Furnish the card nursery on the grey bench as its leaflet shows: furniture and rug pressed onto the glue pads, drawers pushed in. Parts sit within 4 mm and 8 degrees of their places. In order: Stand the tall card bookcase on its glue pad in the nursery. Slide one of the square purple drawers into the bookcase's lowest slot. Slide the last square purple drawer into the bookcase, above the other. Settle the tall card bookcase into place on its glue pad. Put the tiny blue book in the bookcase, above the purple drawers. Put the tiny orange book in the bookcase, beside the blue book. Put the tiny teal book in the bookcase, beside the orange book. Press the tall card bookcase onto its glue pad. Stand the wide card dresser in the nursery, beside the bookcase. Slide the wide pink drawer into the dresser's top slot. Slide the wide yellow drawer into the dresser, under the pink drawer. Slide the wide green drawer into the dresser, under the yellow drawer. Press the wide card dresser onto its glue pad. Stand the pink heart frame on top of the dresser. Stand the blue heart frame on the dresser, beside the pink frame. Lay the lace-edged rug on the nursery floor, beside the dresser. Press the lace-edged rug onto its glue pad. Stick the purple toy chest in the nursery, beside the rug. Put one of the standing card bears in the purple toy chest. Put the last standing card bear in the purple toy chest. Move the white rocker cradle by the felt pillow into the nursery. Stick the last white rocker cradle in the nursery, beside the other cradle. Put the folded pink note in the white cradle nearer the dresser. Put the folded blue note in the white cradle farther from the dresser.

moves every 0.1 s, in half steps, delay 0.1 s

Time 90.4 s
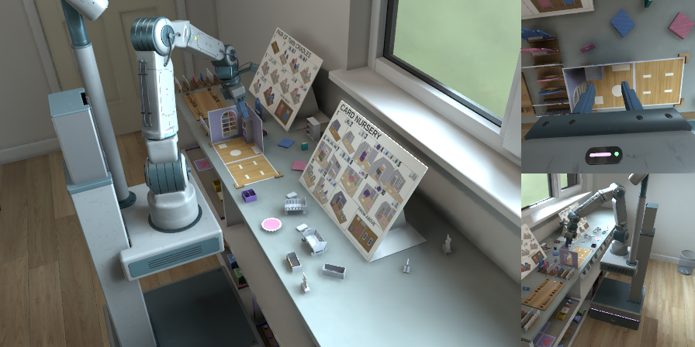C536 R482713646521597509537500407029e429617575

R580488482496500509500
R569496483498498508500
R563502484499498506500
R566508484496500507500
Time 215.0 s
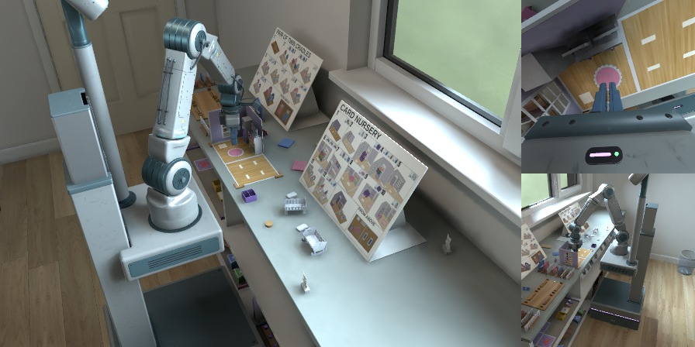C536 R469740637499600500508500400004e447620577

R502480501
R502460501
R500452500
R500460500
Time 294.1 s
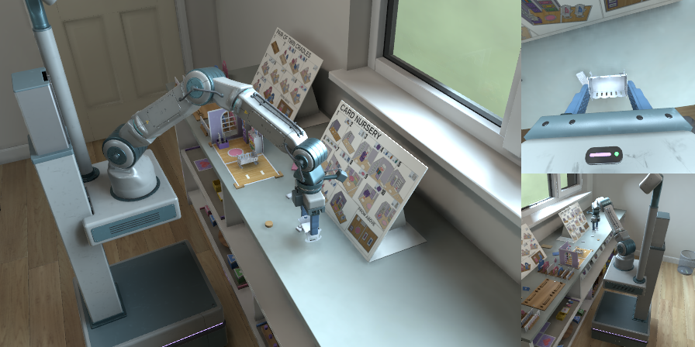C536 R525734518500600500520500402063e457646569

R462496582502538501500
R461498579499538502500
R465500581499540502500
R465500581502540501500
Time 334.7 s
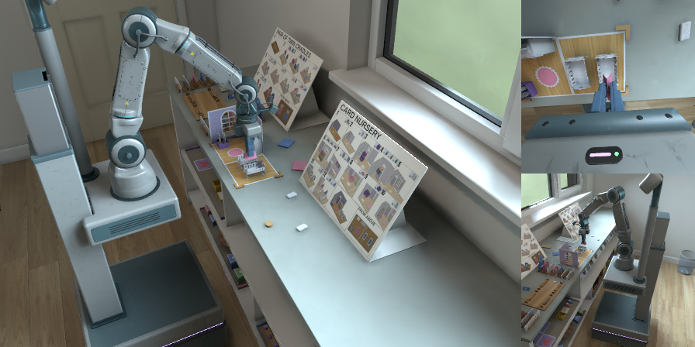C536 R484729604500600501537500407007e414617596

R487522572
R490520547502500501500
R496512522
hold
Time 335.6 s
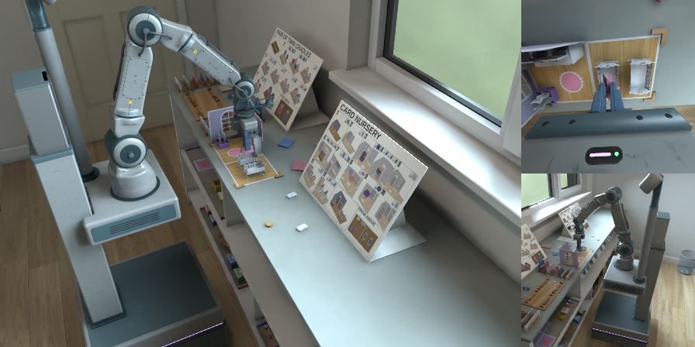C536 R481734615499600501537501407007e416618600

R500530500
R500526500
R500522500
R500518500
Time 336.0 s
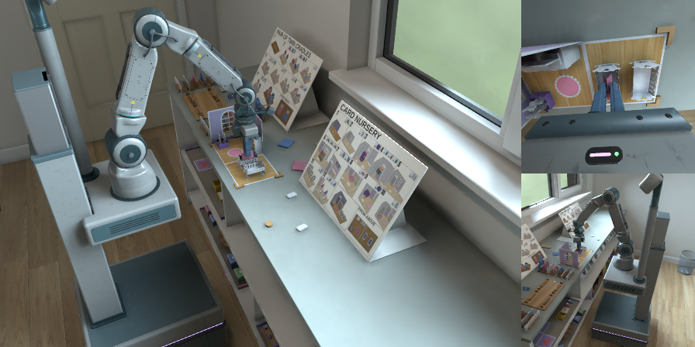C536 R481740615499600501537501407007e420620602

hold
hold
R498500499
hold
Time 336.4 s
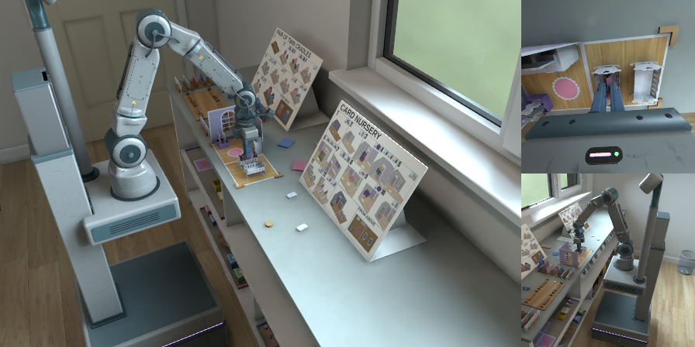C536 R481742615499600501537501407007e421620602

R500500500500500500506
hold
hold
hold
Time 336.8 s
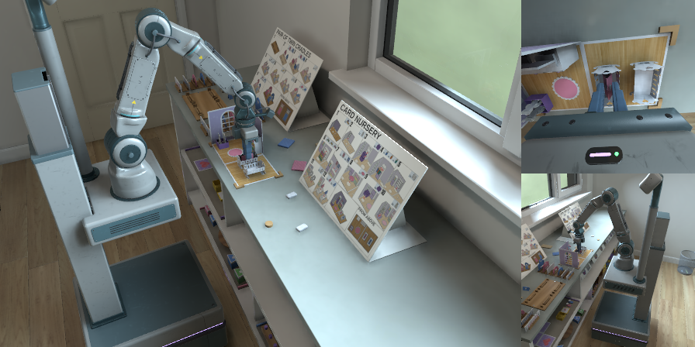C536 R481742615499600501537501407013e421620602

R500498500
R500486500
R500472500
R500464500
R500466500
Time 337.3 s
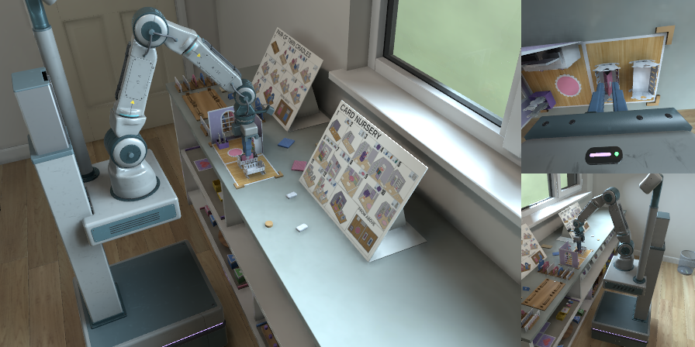C536 R481736615499600501537501407013e418619601

R500478500
hold
hold
hold
R498482517
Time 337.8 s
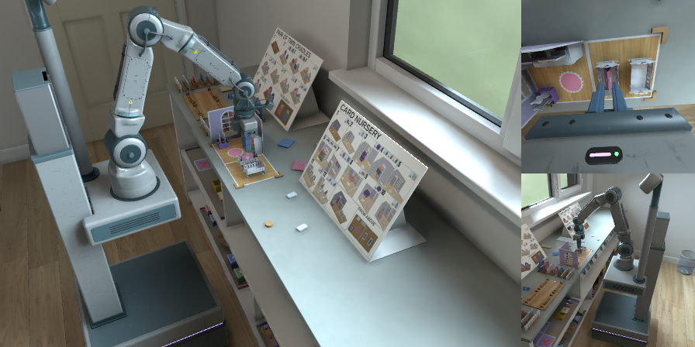C536 R481734615499600501537501407013e416618600

R496464536
R491444554
R491432567
R488428579
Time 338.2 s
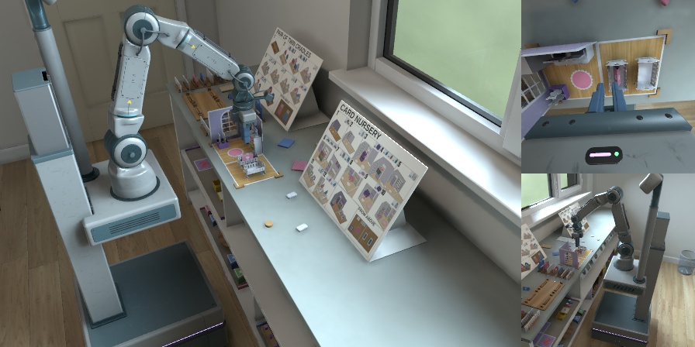C536 R480725624499600501537501407013e410617600

R487432585500500500514
R486444591500498500500
R487456598
R484470604500498500500
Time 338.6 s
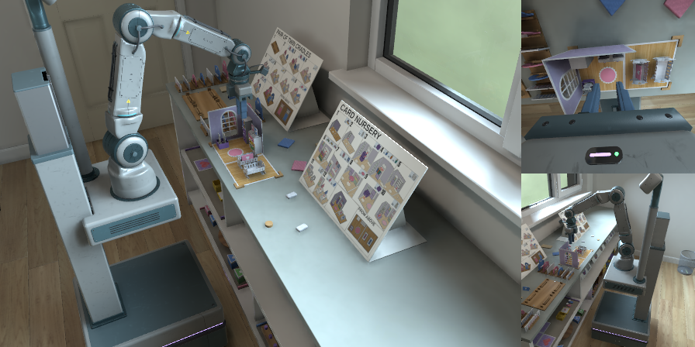C536 R477711643499600501537501407027e408616603

R484478606500498500500
R484486608500496500500
R484492610
R484498610e515522561
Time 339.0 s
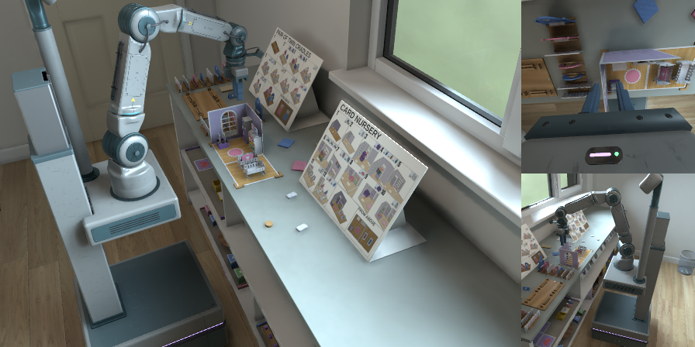C536 R473706667499600500539501408027e412620612

R484500610500498500500
R484502610500496500500
R484502608501496498500
R484506608
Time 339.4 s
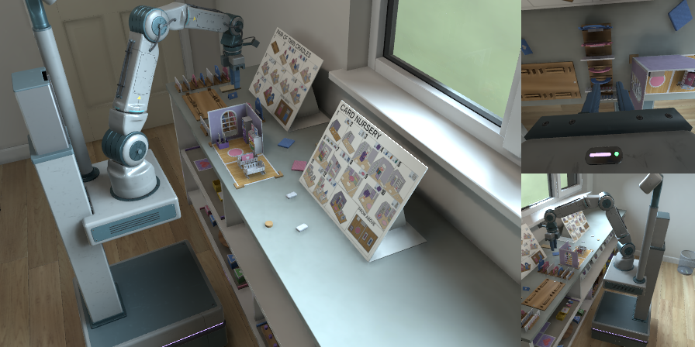C536 R469706691499600500541500409027e416627627

R484510608500498500500
R484520608500498500500
R484530606501498498500
R484542601501498498500
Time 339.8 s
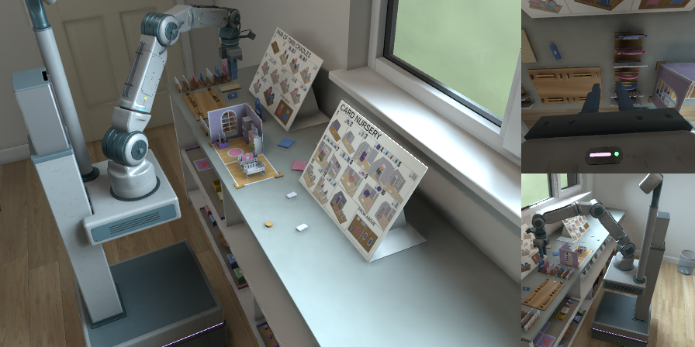C536 R466709714500600499542500409027e419639643

R487554594
R489568586502498501500
R489576577
R490578571
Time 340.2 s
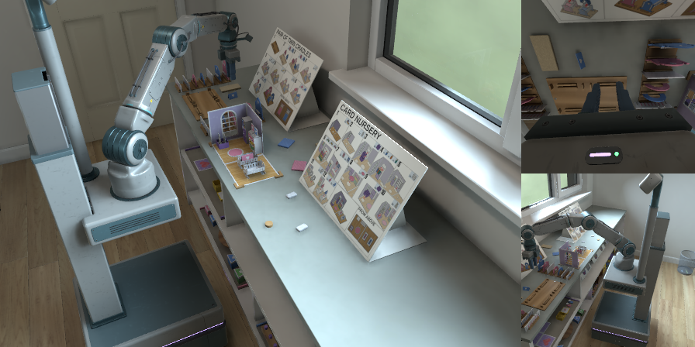C536 R463722734499600499543500410027e422657658

R491576564
R492562552
R496544536
R498522517
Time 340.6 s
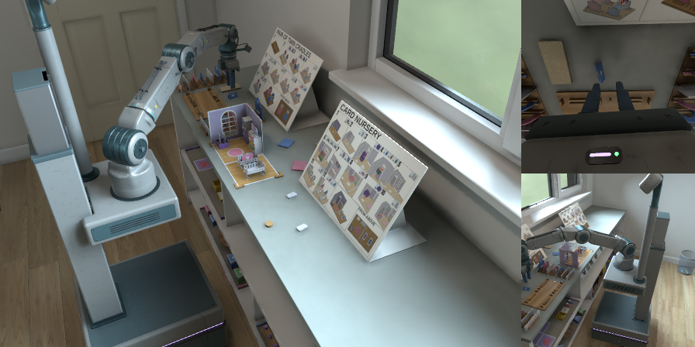C536 R461737747500600500543500410027e424674668

hold
hold
hold
R502508505500490500500
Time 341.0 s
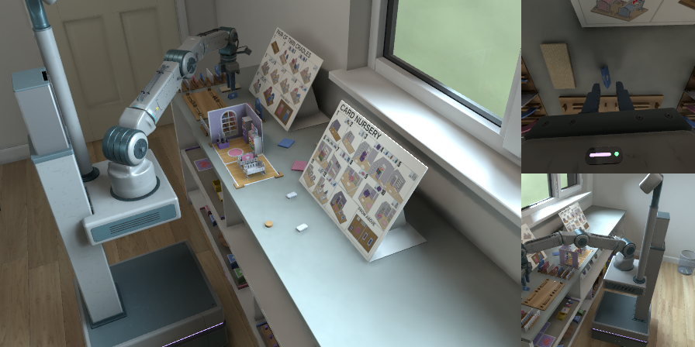C536 R460739748500600500543500410027e424675668

R504518511501480498500
R505528509499484497500
R503530504
R502526501500498500500
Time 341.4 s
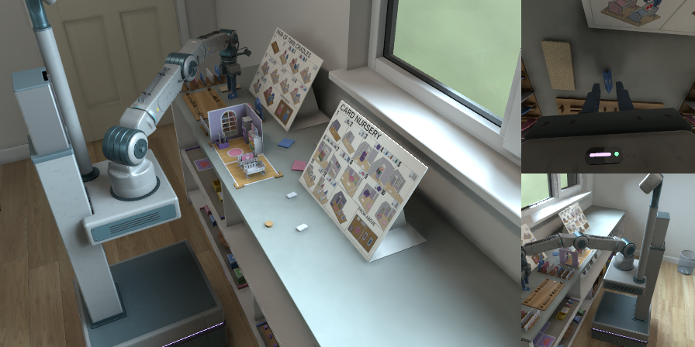C536 R461743750501600500552499415027e424681670

R500520500
R500510500
hold
hold
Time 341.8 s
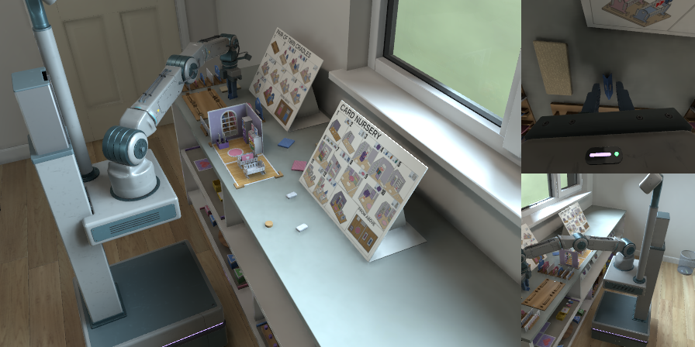C536 R461747750500600500553499415027e424682670

R500498500500500500480
hold
hold
hold
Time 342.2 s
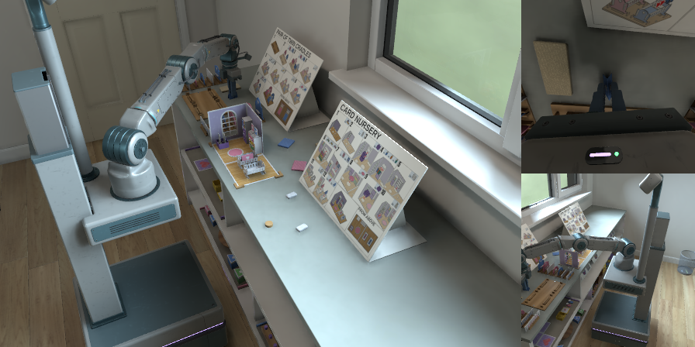C536 R461747750500600500553499415007e424682670

hold
R500500500500500500497
hold
hold
R500476496
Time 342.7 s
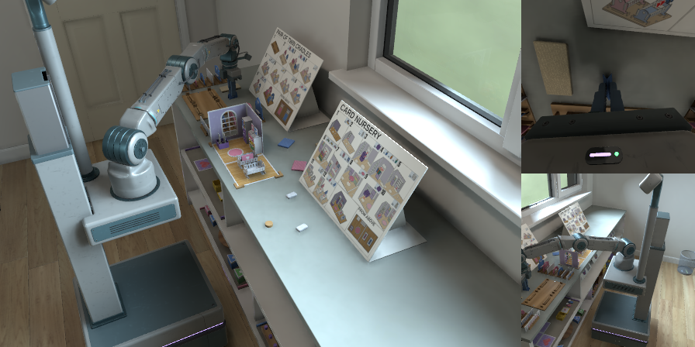C536 R461747750500600500553499415006e424682670

R503452490
R506432465
R510426440
R512418426
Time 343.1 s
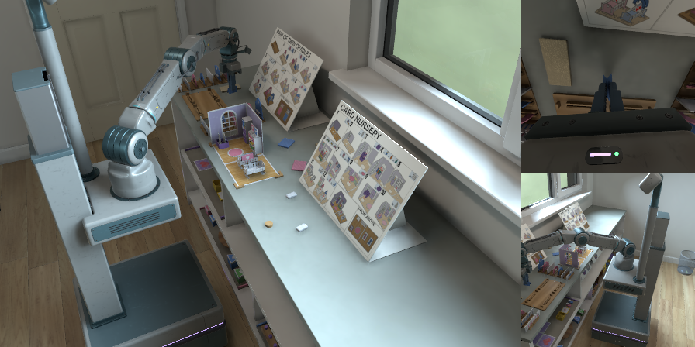C536 R462734743501600500553500415006e424667664

R514422422500502500500
R514430418
R515434411
R516444405499502502500
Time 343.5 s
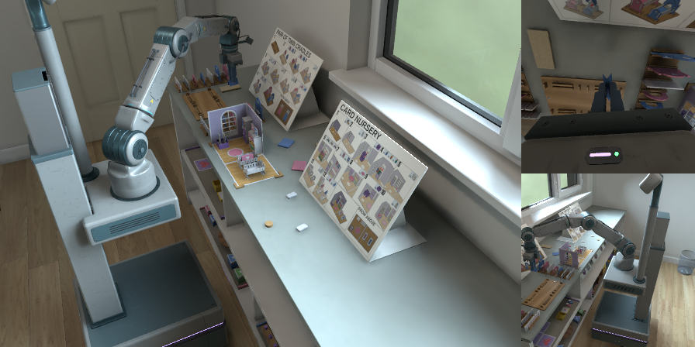C536 R466717723501600500552500414006e422645649

R516454401499504502500
R517464397500504500500
R518470395498504499500
R517478393498504499500
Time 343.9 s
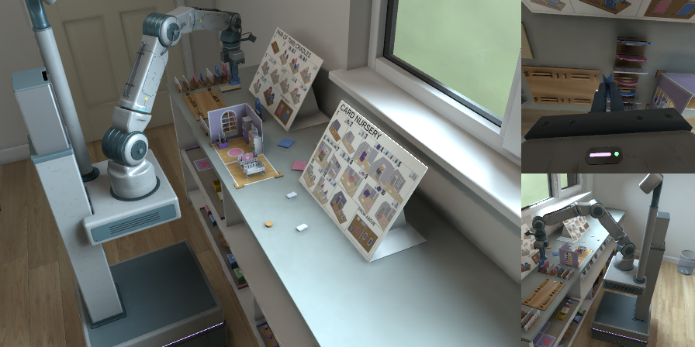C536 R469710703501600500549500413006e419631633

R517484393500504500500
R517488393500504500500
R520490392499506502500
R519490393
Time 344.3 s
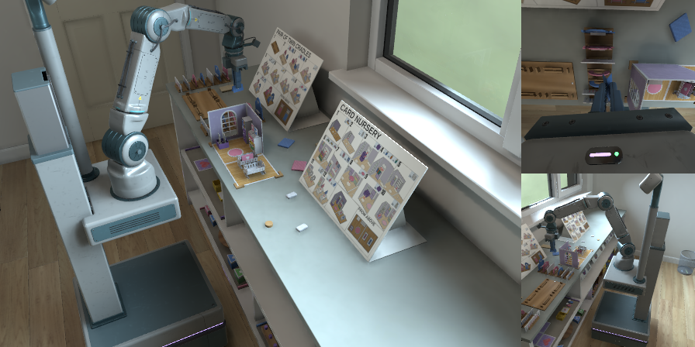C536 R474707677501600501546500411006e414622618

R518490391498504499500
R517490393498506499500
R517492393
R520498392500504500500
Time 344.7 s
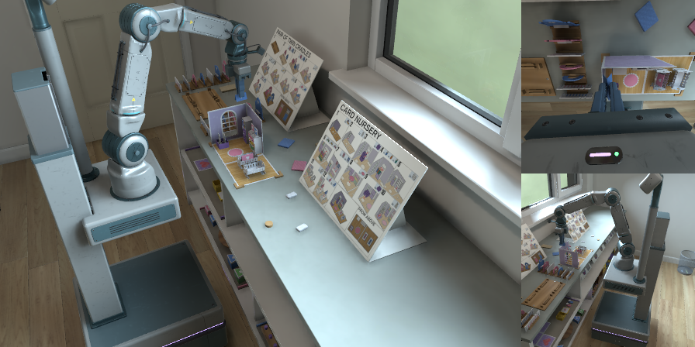C536 R478705653501600500543500410006e410617606

R520504392500504500500
R518512395500504500500
R518520395500504500500
R516534399498504499500
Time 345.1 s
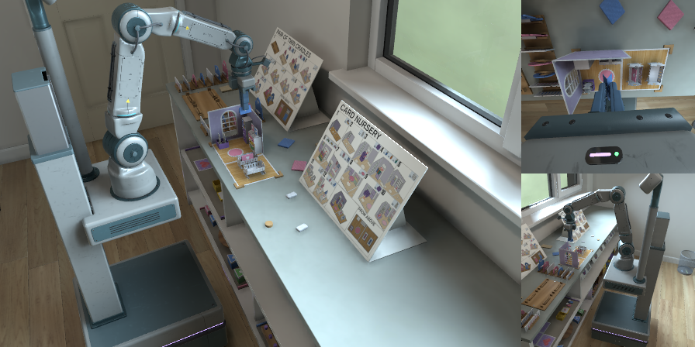C536 R482708633501600501541500409006e407615599

R515546402
R515558411500502500500
R514566418500502500500
R514572422
